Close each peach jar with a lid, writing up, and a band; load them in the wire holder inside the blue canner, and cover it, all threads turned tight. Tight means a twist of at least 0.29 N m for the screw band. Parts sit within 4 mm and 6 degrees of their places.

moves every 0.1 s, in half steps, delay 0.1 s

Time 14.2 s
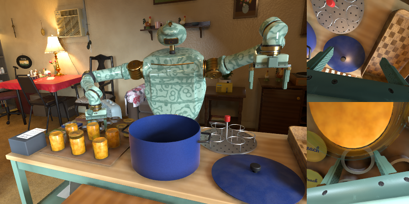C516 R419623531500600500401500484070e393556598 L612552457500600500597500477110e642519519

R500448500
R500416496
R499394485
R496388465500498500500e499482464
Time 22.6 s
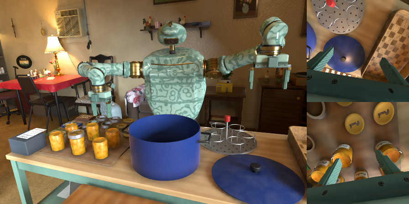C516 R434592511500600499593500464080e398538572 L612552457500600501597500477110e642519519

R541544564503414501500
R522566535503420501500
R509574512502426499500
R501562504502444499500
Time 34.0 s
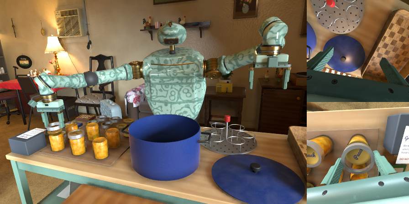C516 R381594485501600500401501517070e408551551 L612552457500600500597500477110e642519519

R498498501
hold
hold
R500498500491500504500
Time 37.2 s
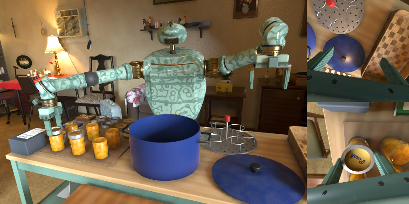C516 R381599484499600500523501597070e408550551 L612552457500600500597500477110e642519519

R498510501500616500500
R498510501500616500500e498492501
R499510503500616500500e496490501
R499510503500618500500
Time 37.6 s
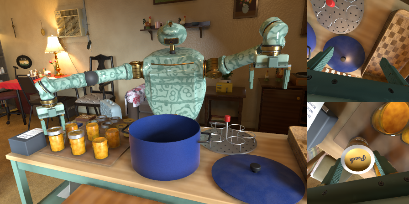C516 R381600484500600500588500547070e409549551 L612552457500600500597500477110e642519519

R499510503500616500500
R499510503500618500500
R499510503500618500500
R498510501500618500500
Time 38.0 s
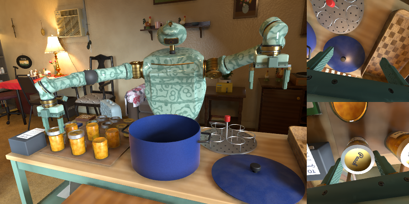C516 R380600484500600500594500465070e408548551 L612552457500600500597500477110e642519519

R500510500502618499500
R501508502500616500500e497490499
R501508502500618500500e496488501
R501508502502618499500e500492500
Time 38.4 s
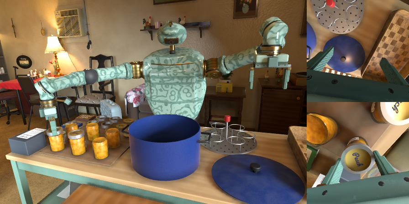C516 R380600484500600499535499406070e408546551 L612552457500600500597500477110e642519519

R502508499502612499500e502494499
R502504499500594500500
R500502500500574500500
R499500503502542499500
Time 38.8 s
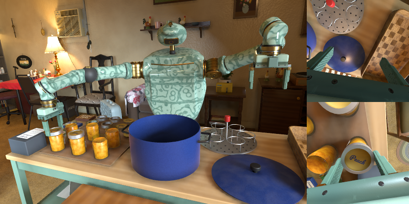C516 R380600484500600499458499409070e408544551 L612552457500600500597500477110e642519519

R499500503502516499500
hold
hold
R501500502500500500516
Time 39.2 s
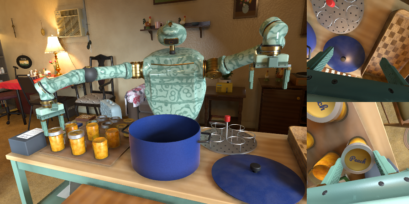C516 R380600484500600500442500418070e408544551 L612552457500600500597500477110e642519519

hold
hold
R501500502
R503488501500498500500
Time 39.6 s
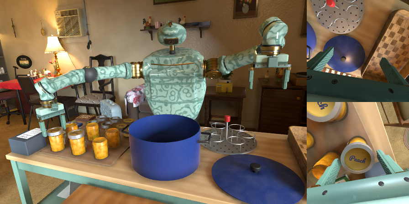C516 R380601484500600500442500419086e408544551 L612552457500600500597500477110e642519519

R503464503500494500500
R524454512500476500494
R556462530500444500500
R583474546500420500500
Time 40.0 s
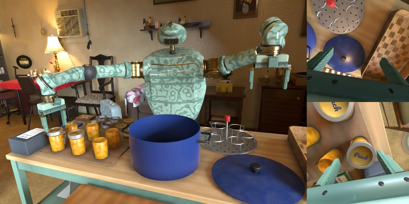C516 R384594486500600500453500412080e407541554 L612552457500600500597500477110e642519519

R600482554500406500500
R607490558500402500500
R612494558500398500500
R612496558502398499500
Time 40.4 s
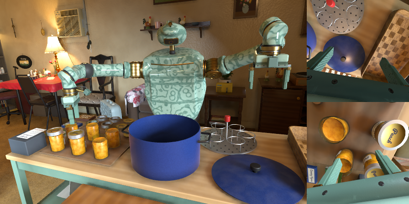C516 R405591497499600499519499402080e399540569 L612552457500600501597500477110e642519519

R610498559502400499500
R610500559501400497500
R610500559503400497500
R612500558502398499500
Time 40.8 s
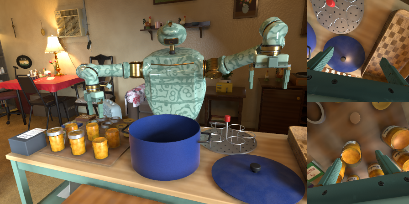C516 R428591510499600499580500440080e396542575 L612552457500600500597500477110e642519519

R612498558502398499500
R607498556502404499500
R596500551502414499500
R576500542501432497500
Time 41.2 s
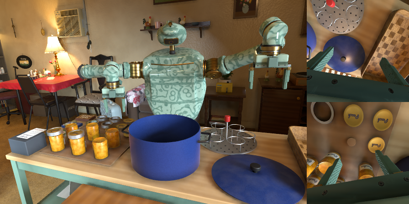C516 R450591522499600499600501508080e397542572 L612552457500600500597500477110e642519519

R554500529501454497500
R532500516501472497500
R514500508
hold
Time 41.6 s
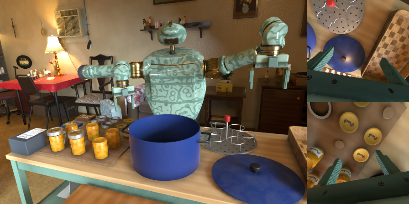C516 R459591527500600500593500537080e399543567 L612552457500600500597500477110e642519519

R501500502500500500500
hold
R500500500 L501498502
Re501492502 L501494502
R500500500 L501488502
Re503490503 L501484502e499484503
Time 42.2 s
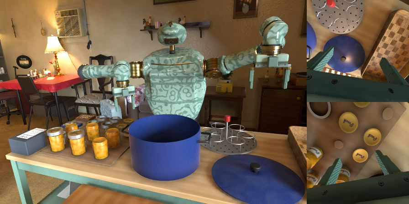C516 R459591527500600500593500537080e399542567 L612552457500600500597500477110e642519519

R501502502 L501480502e497478503
Re504488505 L501474502e498474505
Re504488505 L499474503e497474503
R498500501500500500500e505486507 L498468501e495466504
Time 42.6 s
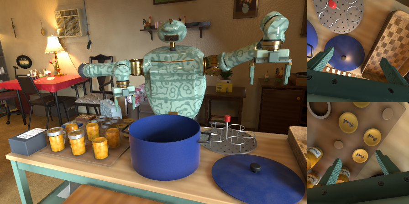C516 R460591527500600500593500538080e400540568 L612547457500600500597500477110e641515520

Re505486507 L501464502e494464507
Re505484507 L501462502e494462507
R500500500e507484508 L500460500e493460505
Re507482508 L500458500e493456505
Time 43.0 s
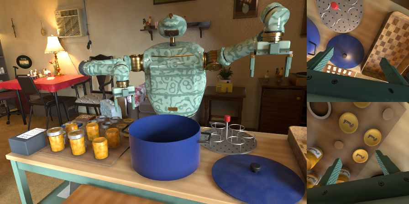C516 R459592527500600500593500538080e401537570 L612539457500600500597500477110e640507521

Re507480508 L501456502e493456505
Re507480508 L501454502e493456505
Re507480508 L500454500e493456505
R499500503e507478508 L500454500e493456505
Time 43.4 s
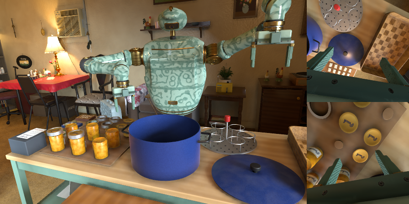C516 R460592527500600500593500538080e402533571 L612530457500600501597500477110e638497522

R499500503e507478508 L500454500e493456505
Re509480507 L500456500e493456505
Re509480507 L500458500e493456505
Re508478505 L500460500e495460504
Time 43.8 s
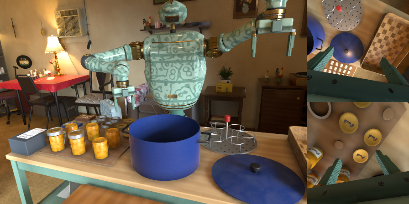C516 R460592527500600500593500538080e404528573 L612520457500600500597501477110e636488522

Re508478505 L500462500e495462504
Re508480505 L500466500e497464503
R499498503e508482505 L500470500e497468503
Re506484504 L500472500e496472501
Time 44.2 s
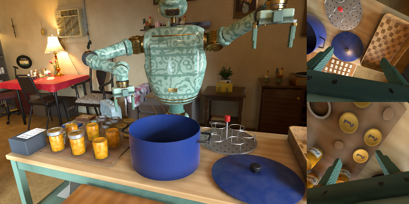C516 R460591527501600500593499538080e406524574 L612513457500600501597501477110e634479523

Re505488502 L500476500e496478501
Re504490500 L500480500e498482501
L500484500e498488501
L501488502
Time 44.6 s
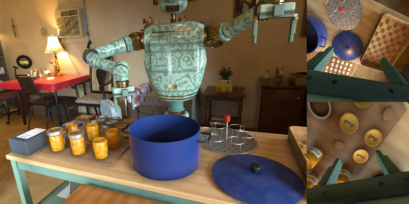C516 R459592527500600500593500538080e407521575 L612508457500600501597501477110e633474523

hold
R500498500501500502500 L500498500
R500496500
hold
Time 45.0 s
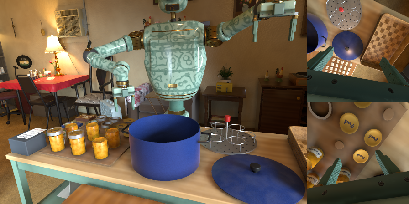C516 R459591527500600500593500538080e407520575 L612507457500600501597500477110e633474523

hold
R498510529
R498522556
R496532581
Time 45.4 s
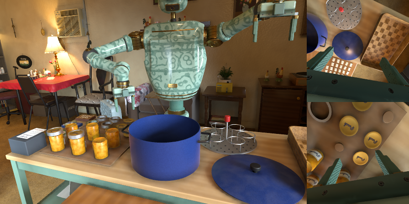C516 R459593531500600500593500538080e407520576 L612508457500600501597501477110e633474523

R495538596
R496544602
R494546598
R494544581
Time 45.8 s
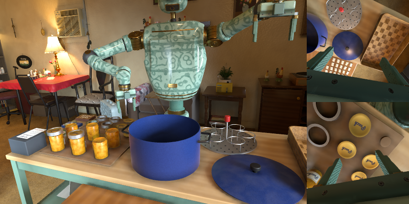C516 R458602551500600500593500537080e403523589 L612507457500600501597501477110e633474523

R497540565
R498532541
R500524522
R499514509
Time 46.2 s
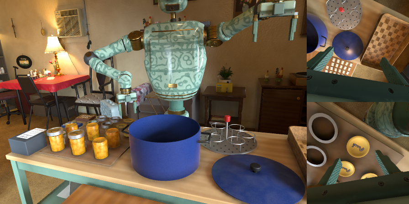C516 R458609563500600500593500537080e401526597 L612507457500600501597501477110e633474523

R500504504498498501500
hold
R500498500500500500500
hold
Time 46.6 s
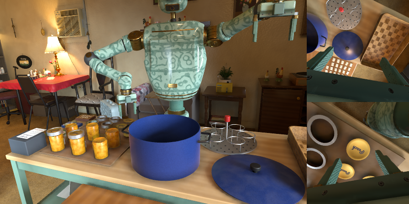C516 R458611563500600499592500538080e401526598 L612507457500600501597501477110e633474523

hold
hold
hold
R500520504
R501542508
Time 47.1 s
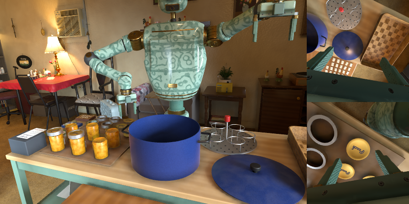C516 R458611563500600500593500538080e401526598 L612507457500600501597501477110e633474523

R501544508
R501532504
R501522502
R500516500
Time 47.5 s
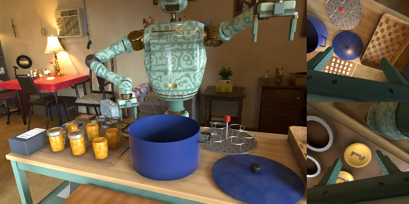C516 R458619564500600500593500538080e403530597 L612507457500600501597501477110e633474523

R500508500
R500502500500500500475
hold
hold
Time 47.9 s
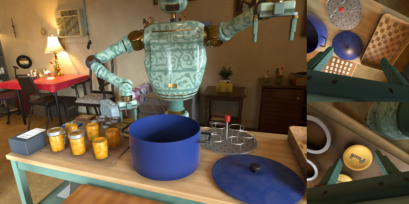C516 R458621564500600500593500538065e403531597 L612507457500600501597501477110e633474523

hold
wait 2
R498476501500494500500
R493448494500486500500
R474424476500472500500
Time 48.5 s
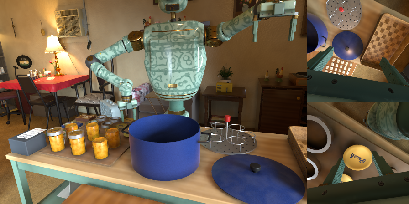C516 R458619564500600500592500539064e403530597 L612507457500600501597501477110e633474523

R451414454500456500500
R430422434500448500500
R417438422501446502500
R413454417501448502500
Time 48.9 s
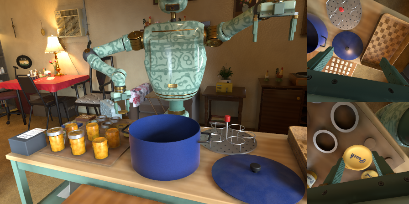C516 R448603555501600499577500564064e399519601 L612507457500600500597501477110e633474523

R410462414500448500500
R408468415500448500500e502482476
R408472415499446503500
R407478413499446503500
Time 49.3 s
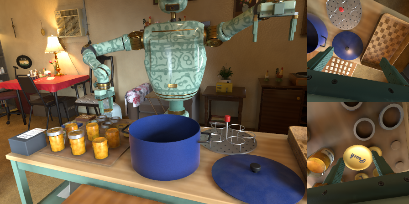C516 R429594537501600500547499588064e398514598 L612507457500600500597500477110e633473523

R408482415498448501500
R417486420498452501500
R428490433499458503500
R448494451499468503500
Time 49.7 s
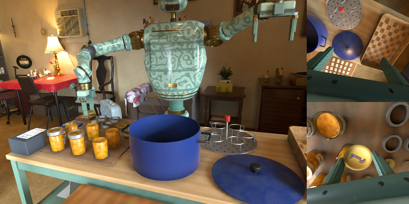C516 R411590519501600500511500599064e401515588 L612507457500600500597500477110e633473523

R468500471499480503500
R485508489
R495510498
R500508500
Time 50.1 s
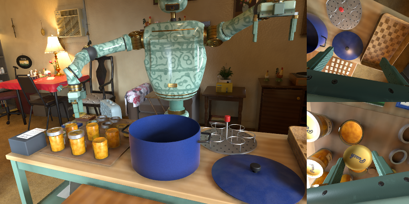C516 R402590511500600500495500600064e404517582 L612507457500600500597500477110e633473523

hold
hold
hold
R476504498
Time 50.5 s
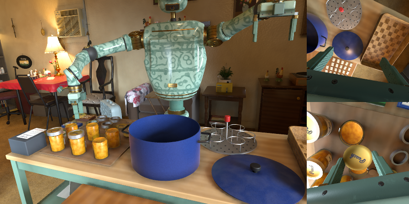C516 R402591511500600500495500600064e404517581 L612507457500600501597501477110e633473523

R451510495
R442518494
R449526496
R470524499
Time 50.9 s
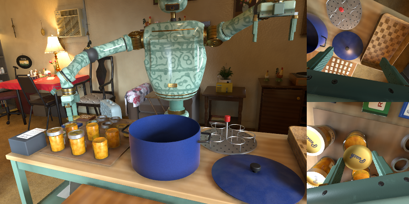C516 R393594510501600500495500600064e405519579 L612507457500600501597500477110e633473523

R487520500501498502500
R498516501
R500512500500500500500
R500506500
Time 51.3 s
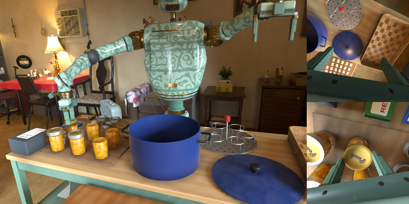C516 R390598509500600500494500600064e407521577 L612507457500600501597501477110e633473523

hold
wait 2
R501500502
R501500502500500500516
hold
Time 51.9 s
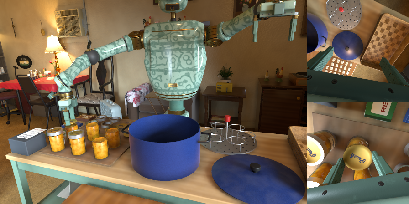C516 R390599509500600500494500600069e407522577 L612507457500600501597501477110e633473523

hold
hold
R501494502
R502478506500498500500
R504462516500492500506
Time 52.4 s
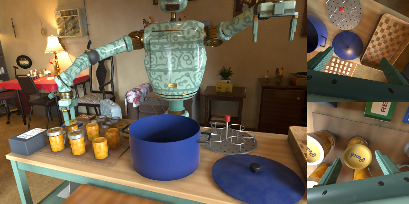C516 R391598509500600500494500600080e407522577 L612507457500600501597501477110e633473523

R511464547500484500500e468468557
R519478580500476500500
R525492606500470500500
R528500614500468500500
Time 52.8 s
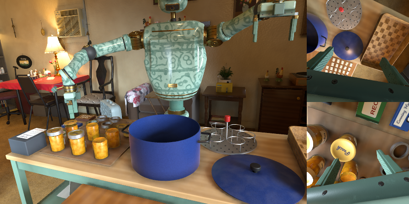C516 R393592521500600499481501598086e401516588 L612507457500600501597501477110e633473523

R529510617502466499500
R528520614502466499500
R526536610502466499500
R524548604502466499500
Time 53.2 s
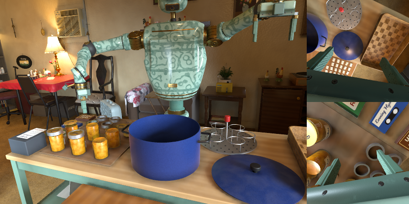C516 R399595546499600499458500591086e397511610 L612507457500600501597501477110e633473523

R519560580502470499500
R513564551500476500500
R508554527500482500500
R502536512502488499500
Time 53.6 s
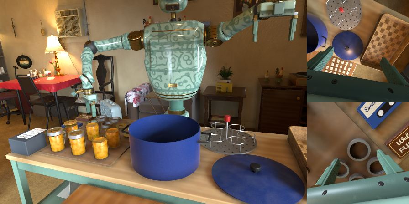C516 R403608560500600500440500580086e397509619 L612507457500600501597501477110e633473523

R501518504
R500506500
hold
hold
hold
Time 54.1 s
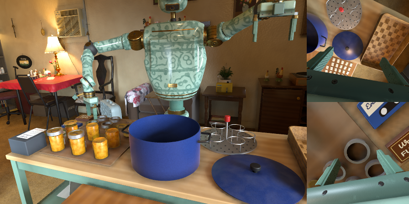C516 R403612561500600500438500578086e397511617 L612507457500600500597501477110e633473523

hold
R502522499
R504544499
R504546499
R503534501
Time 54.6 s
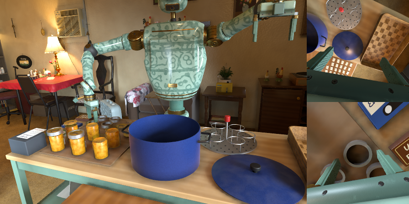C516 R404618561500600500438500578086e397514615 L612507457500600501597501477110e633473523

R501524502498500501500
R501518502
hold
R500502500500500500472
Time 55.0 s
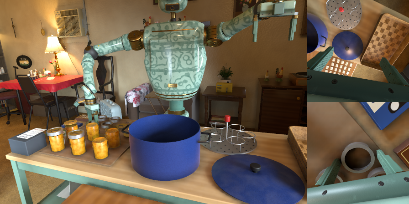C516 R404623561500600500438500578086e398517613 L612507457500600500597501477110e633473523

hold
hold
hold
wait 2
R500474500500498500500
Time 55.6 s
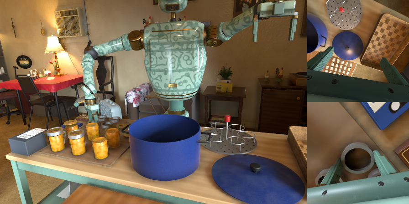C516 R404623561500600500438500578070e398517613 L612507457500600501597501477110e633473523

R499446498500494500500
R496416484500482500500
R491398465500472500500
R484402435502466499500
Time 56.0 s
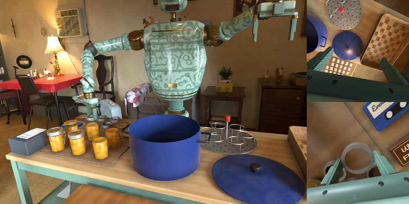C516 R403610558500600499431500572070e397512616 L612507457500600500597500477110e633473523

R477420410502464499500
R474444390501462497500e502514425
R471462383499462498500
R469478379498464501500
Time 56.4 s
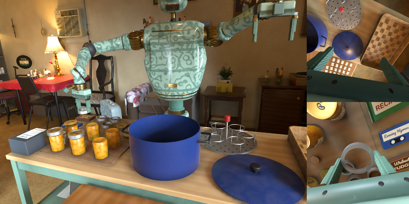C516 R398594539501600500414501551070e397512609 L612507457500600500597500477110e633473523

R471490383501466502500
R475496398501470502500
R480500418498476501500
R487506447498484501500
